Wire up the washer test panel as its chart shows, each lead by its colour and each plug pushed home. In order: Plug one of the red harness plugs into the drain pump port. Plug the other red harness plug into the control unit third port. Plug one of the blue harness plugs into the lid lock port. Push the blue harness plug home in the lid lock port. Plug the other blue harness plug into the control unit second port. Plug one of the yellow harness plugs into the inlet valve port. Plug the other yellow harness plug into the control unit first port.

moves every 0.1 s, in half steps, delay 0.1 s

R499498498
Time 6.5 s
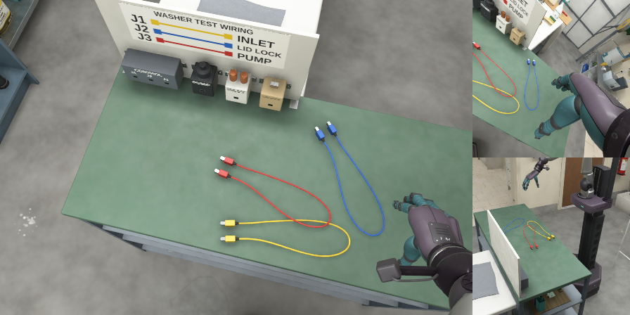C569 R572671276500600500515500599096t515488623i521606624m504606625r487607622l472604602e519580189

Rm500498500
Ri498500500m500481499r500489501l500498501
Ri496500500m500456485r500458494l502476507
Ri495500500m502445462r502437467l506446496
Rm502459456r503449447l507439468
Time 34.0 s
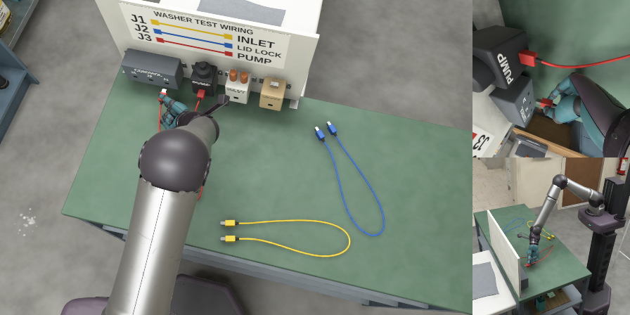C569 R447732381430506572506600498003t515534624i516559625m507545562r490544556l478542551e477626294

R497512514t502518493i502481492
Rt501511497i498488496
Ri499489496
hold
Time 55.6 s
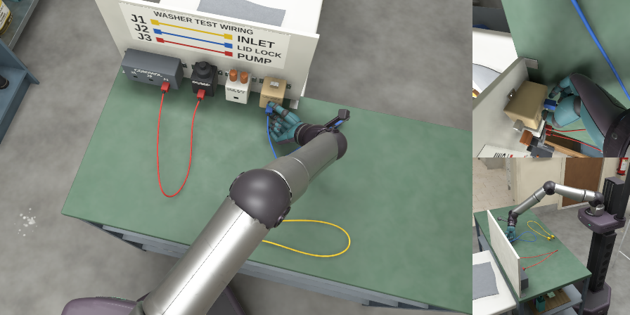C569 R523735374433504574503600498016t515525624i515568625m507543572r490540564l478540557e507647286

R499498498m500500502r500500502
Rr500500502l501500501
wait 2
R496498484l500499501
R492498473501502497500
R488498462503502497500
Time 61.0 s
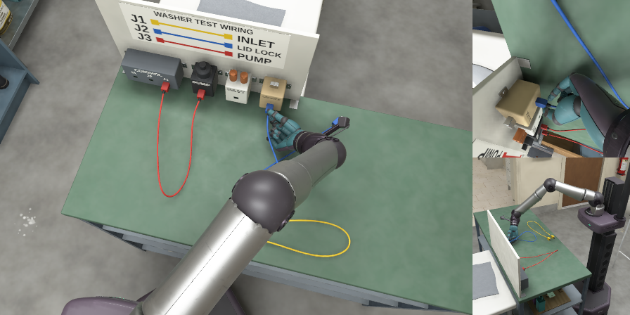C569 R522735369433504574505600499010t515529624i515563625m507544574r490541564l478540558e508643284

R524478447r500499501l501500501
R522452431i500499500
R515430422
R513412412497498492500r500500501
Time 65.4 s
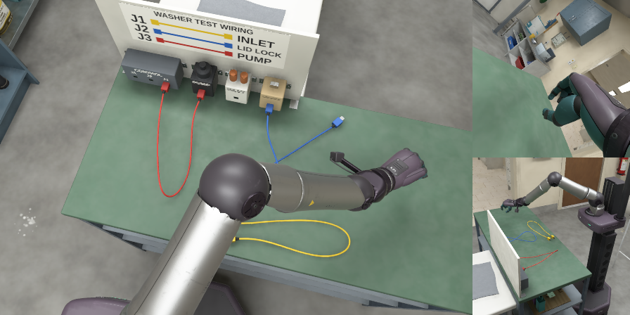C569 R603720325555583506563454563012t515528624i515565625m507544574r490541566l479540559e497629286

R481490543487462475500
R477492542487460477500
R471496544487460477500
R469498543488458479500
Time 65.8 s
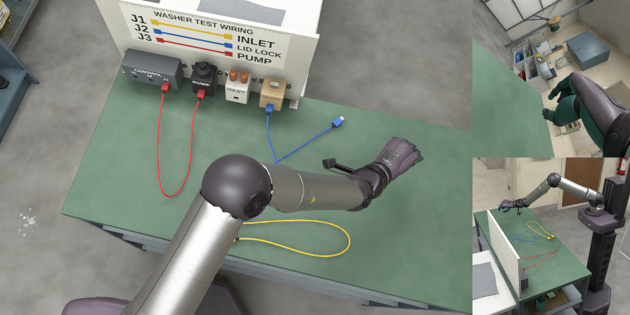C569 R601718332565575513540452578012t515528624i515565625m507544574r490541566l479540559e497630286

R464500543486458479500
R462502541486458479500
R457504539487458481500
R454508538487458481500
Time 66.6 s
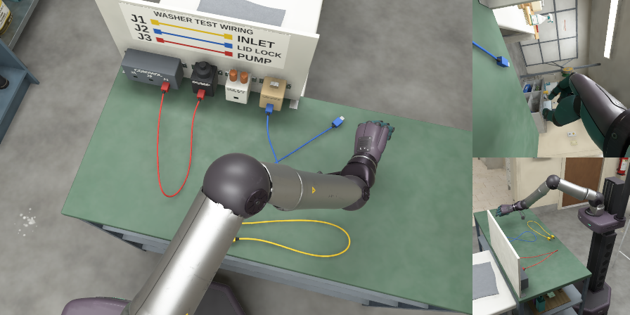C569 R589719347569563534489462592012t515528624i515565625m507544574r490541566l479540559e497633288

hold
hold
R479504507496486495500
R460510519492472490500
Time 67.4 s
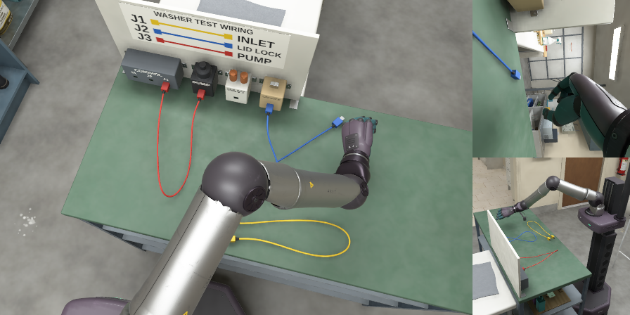C569 R581722352565562544467471590012t515528624i515565625m507544574r490541566l479540559e497635289

R431526514484456491500
R429528510484454491500
R429528509484454491500
R430528506485456493500
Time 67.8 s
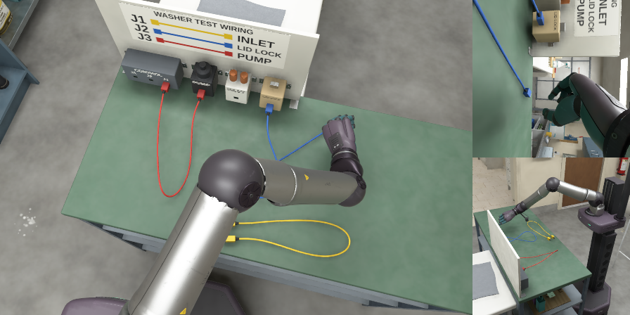C569 R569726355556563554444482581012t515528624i515565625m507544574r490541566l479540559e495637291

R436526506485460495500
R444522503488466496500
R458518502490474497500
R470512500493482498500
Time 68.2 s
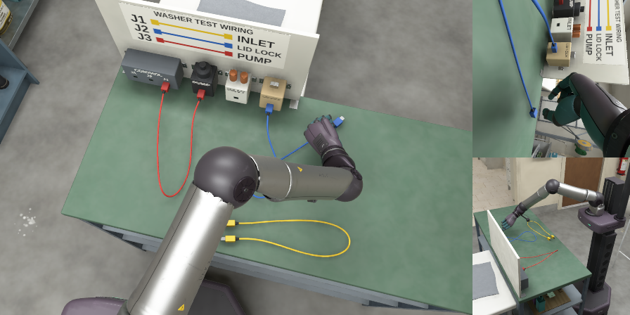C569 R558731357545566560426491566012t515528624i515565625m507544574r490541566l479540559e493639293

R483506500496488499500
hold
hold
hold
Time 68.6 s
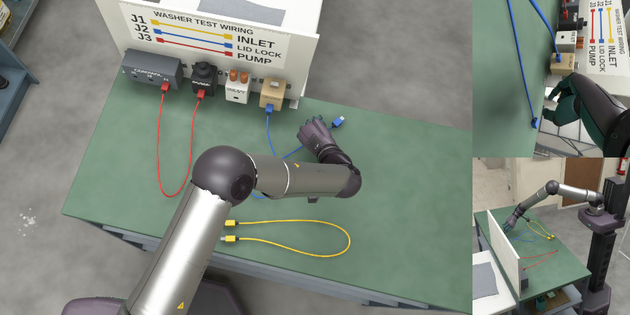C569 R554733357540568562420493560012t515528624i515565625m507544574r490541566l479540559e493640294

R505496502500506500500t500498500i500502500
R513492506498512501500
R521488512498518501500
R528488513496522501500
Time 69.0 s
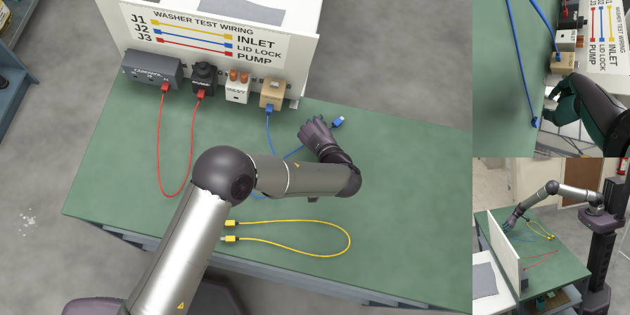C569 R554733357542568560422493562013t515527624i515566625m507544574r490541566l479540559e492640294

R531494514496524501500
R530500513496522501500
R523506511498518501500
R517506507498514501500
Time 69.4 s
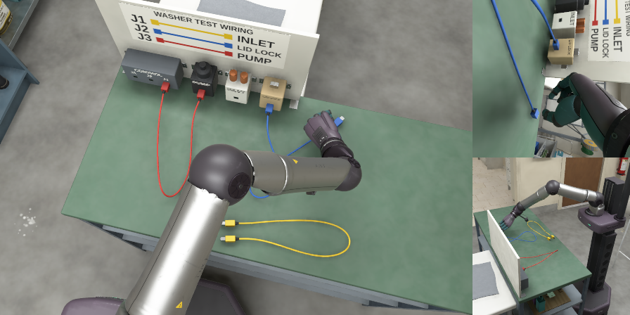C569 R560732360548570553430494571014t515526624i515567625m507544574r490541566l479540559e491640294

R510504503
R504500501
hold
hold
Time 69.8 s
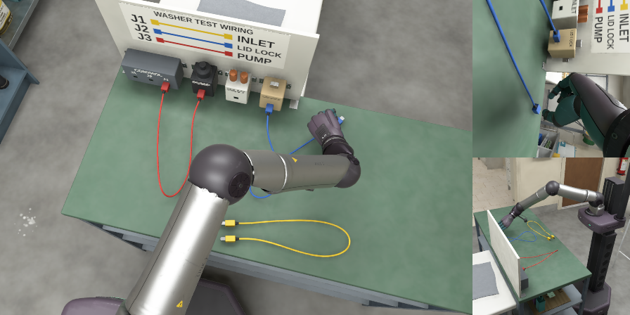C569 R562733361551570550434494575014t515526624i515567625m507544574r490541566l479540559e491640294

hold
R506510504
R515520514
R525536523
R529542528501500497500
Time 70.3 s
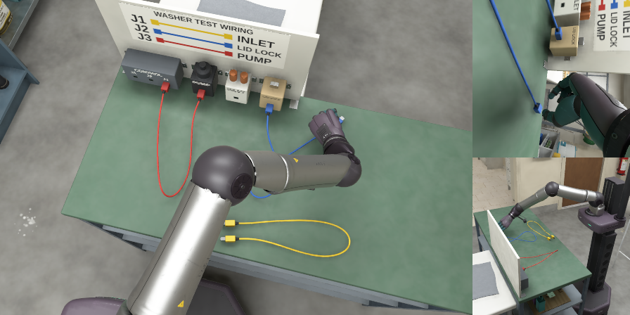C569 R564735362551571549435494575014t515526624i515567625m507544574r490541566l479540559e492642294

R528542526
R525534523
R517524517
R510516511
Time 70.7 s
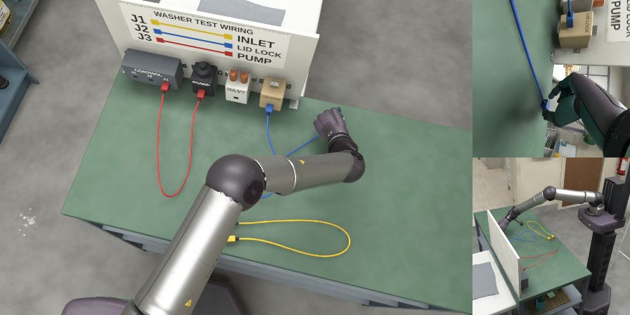C569 R569742367551570550434495575014t515526624i515567625m507544574r490541566l479540559e497652294

R506508504
hold
hold
Rt501505500i500496500
hold
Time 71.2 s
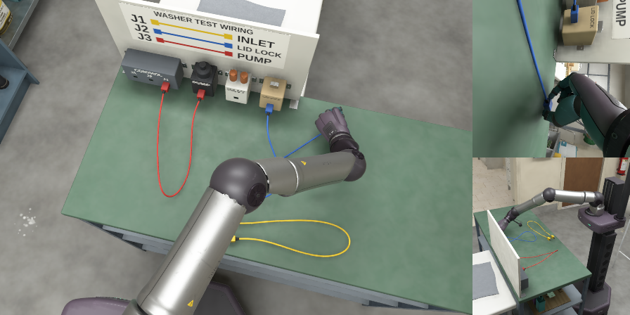C569 R570744368552570550435495575014t514526624i515567625m507544574r490541566l479540559e498655294

Ri500496500
Rt500504500i500496500
Rt501504500i500498500
Rt501503499i500497499
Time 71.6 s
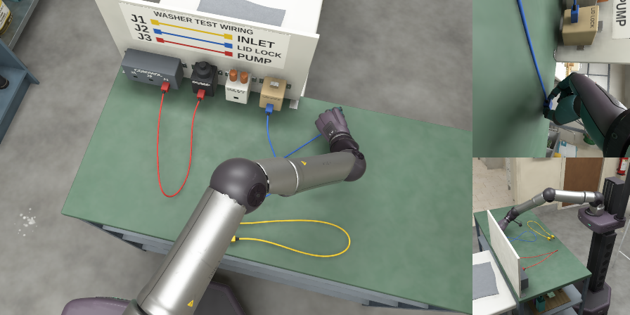C569 R570744368552570550435495575009t514530624i515563625m507544574r490541566l479540559e498655294

Rt502507498i501493498m500500497r500500497l500500498
Rt502504499i501496499
Rt501505499i501495499m500500497r500500497l500500497
Rm500500497r500500497
Rm500500497l501500498
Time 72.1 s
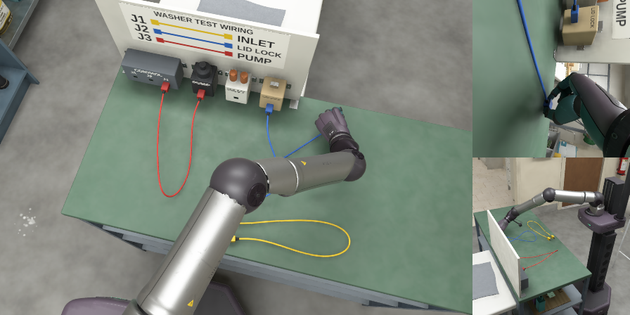C569 R570744368552570550434495575007t514531624i516562625m507544572r490541563l478540557e498655294

hold
Rm500500497r500501498l500501498
hold
hold
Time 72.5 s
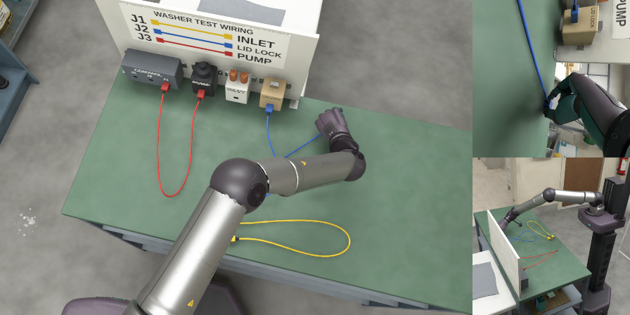C569 R570744368552570550434495575007t514531624i516562625m507544568r490541560l479540554e498655294

R499482498t502509498i501492498r500501499
R499464498t502510497i501490497m500500498r500501498l500500498
R499438498t501511497i501489497m500500497l500501498
R499420498r500501498
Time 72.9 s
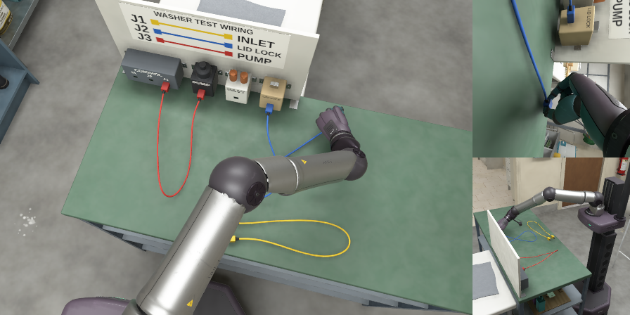C569 R570741368552570550434495575007t515532624i515562625m507544566r490542558l478541553e498654294

R499400498m500501498r500501498l500501499
R499382498
R499370498
R497362499
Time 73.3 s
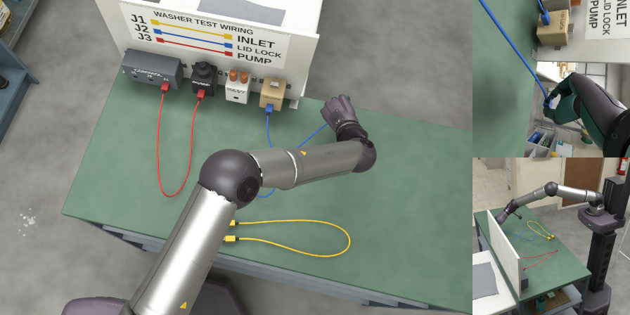C569 R570724368552570550434495575007t515532624i515562625m507545563r490543557l478542552e495643293

R499360498
R497360499
R491362499500496500500
R478366499500494500500
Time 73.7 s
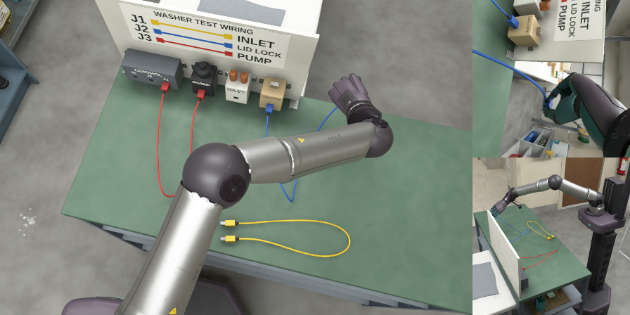C569 R570701368552570550434495575007t515532624i515562625m507545563r490543556l478542551e490631291

R454378502500490500500
R425396505501486502500
R396428507501482502500
R379460507500482500500
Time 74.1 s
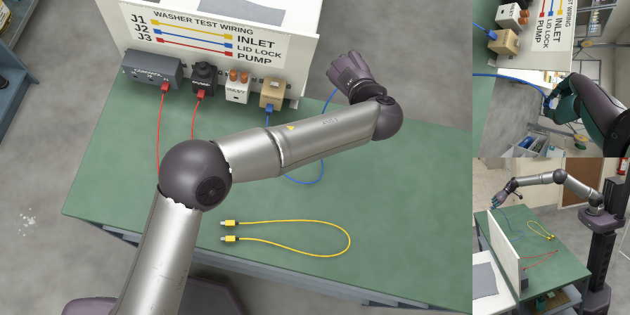C569 R562681369548570553430494571007t515532624i515562625m507545563r490543556l478542551e484620287

R367484507500482500500
R365494508498482501500t501512497i502488496l501500499
R362496507499482503500t501510497i502489496
R364498506498482501500
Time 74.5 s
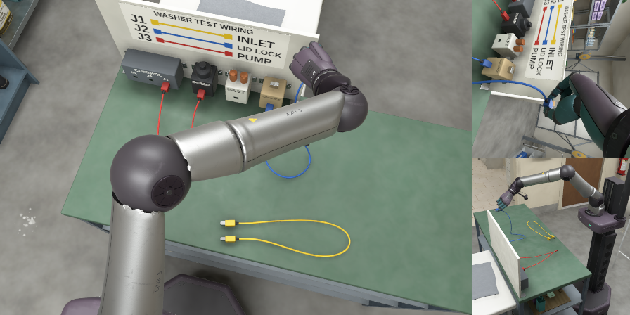C569 R540678371543570558423495563007t515532624i515562625m507545563r490543556l478542551e471610285

R363498504500482500500t501511497e429468481
R363500504500482500500i501490497
R363498504501482502500
R364498506501484502500
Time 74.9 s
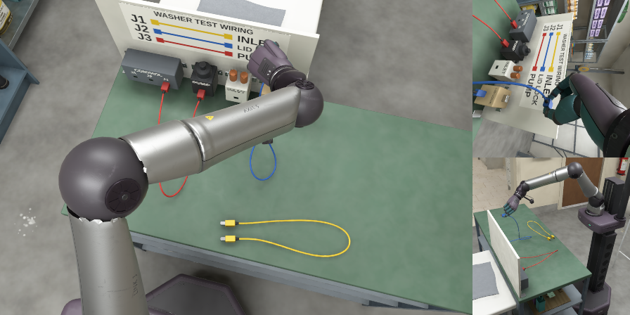C569 R516678373536570562417495555007t515531624i515561625m507545563r490543556l478542551e459604281

R366498506501484502500
R367498507498482501500
R367500509498482501500
R366504512498482501500
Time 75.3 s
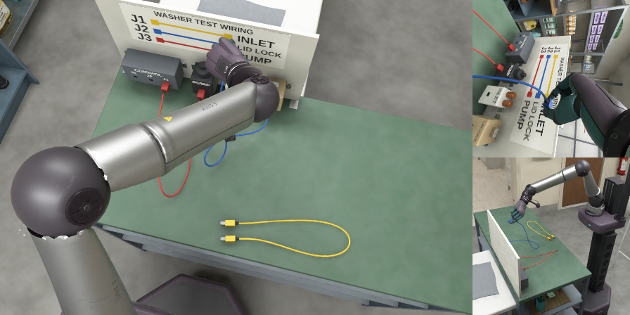C569 R493678375530570565412494547007t515531624i515562625m507545563r490543556l478542551e450600276

R369516513501482502500
R371530514501482502500
R378550516501484502500
R385564518500486500500e460526525
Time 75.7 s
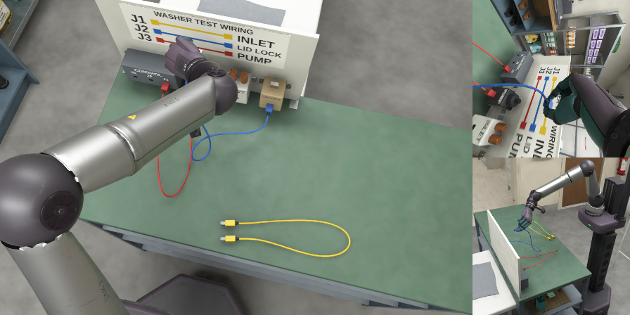C569 R474680377523570567408494538007t514531624i515562625m507545563r490543556l478542551e443598274

R394578519500486500500
R401586521500488500500
R411598519500490500500
R419604518501490502500
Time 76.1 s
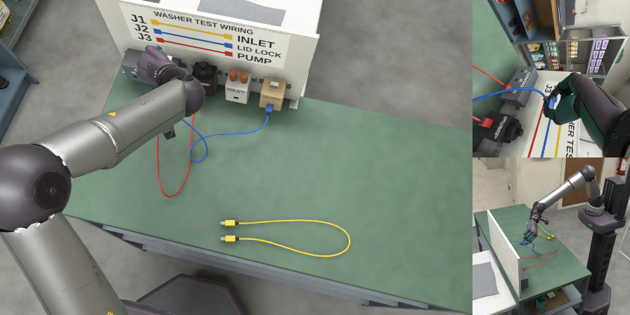C569 R453695382517570569405494530007t514531624i515562625m507545563r490543556l478542551e437603279

R428610517501492502500
R435612519501492502500
R442610516
R450604514502496499500t501514496i502487496e476578545
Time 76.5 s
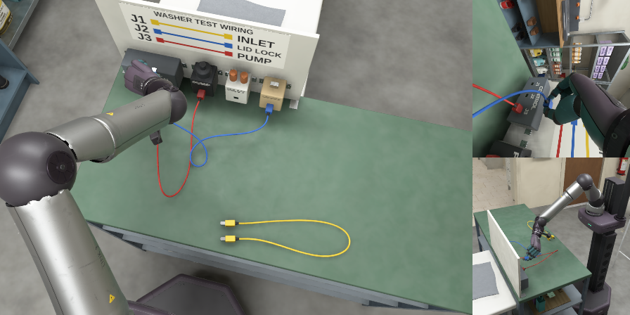C569 R440713386514571569404494526007t514531624i515562625m507545563r490543556l478542551e433613287

R461590510t502516495i503485495e477570536
R473576508t502514496i502487496
R486556503500498500500t502511497i502490497
R494540500i501490497
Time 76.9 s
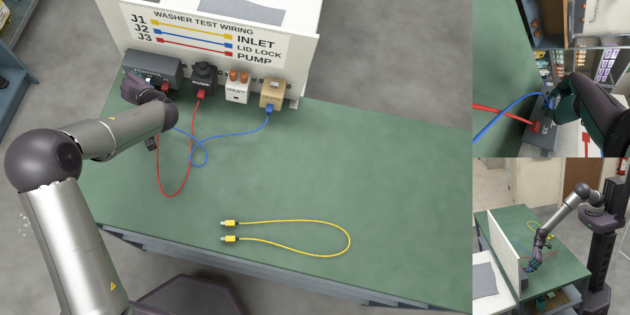C569 R433729388513570570403494524007t514532624i516561625m507545563r490543556l478542551e430625294

R499522498
hold
hold
hold
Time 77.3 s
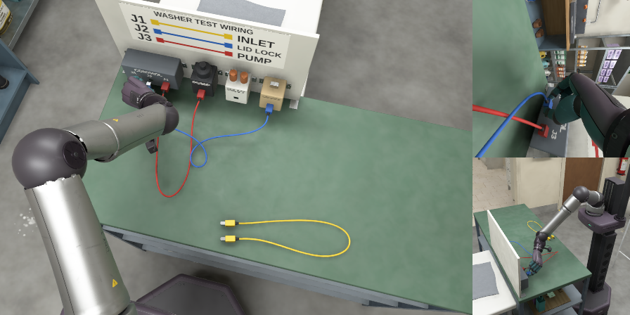C569 R433733388512570570403494524007t514532624i516562625m507545563r490543556l478542551e430629296

hold
hold
hold
R504498499
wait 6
R503498501500504500500
R504498505500506500500
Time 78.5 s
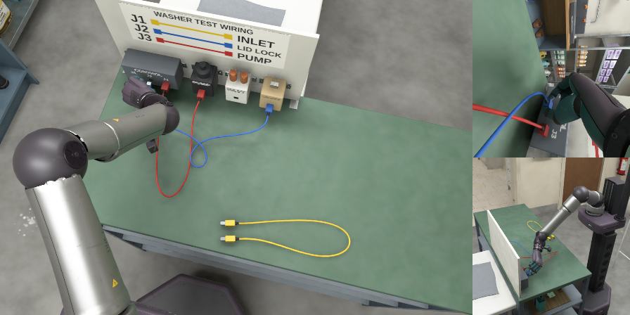C569 R433733388513570570403494524007t514532624i516562625m507545563r490543556l478542551e430629296

R505498509500506500500
R505498509
R506498511
R506498511
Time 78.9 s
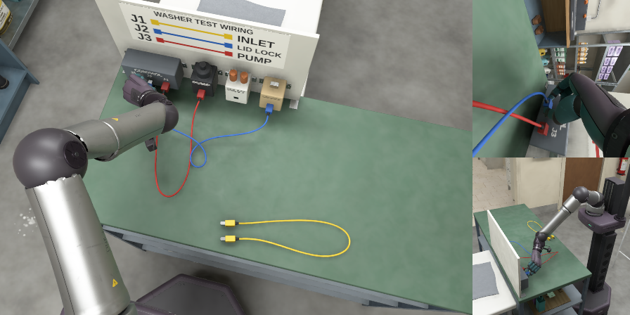C569 R434733390515571569404494526007t514532624i516562625m507545563r490543556l478542551e430630296

R505498509
hold
Rt503513496i502487496
Rt502516495i502485495
